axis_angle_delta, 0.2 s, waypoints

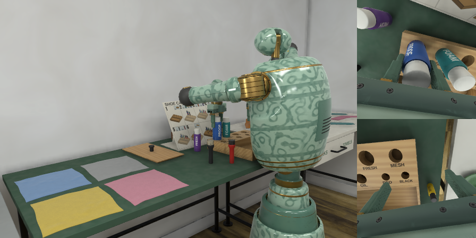R 343 -308 146, 0 0 -100, 0 -100 0, 110. L 422 -24 141, 1 0 -100, -13 -99 0, 49. Base. Camera -481 1285 466, 66 -73 -18, -74 -67 -3

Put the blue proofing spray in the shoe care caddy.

right position: 0.0 0.0 0.0
left position: 0.0 0.0 0.1; rotation: 0.53 -0.05 -0.85 0.4; gripper: 6.4
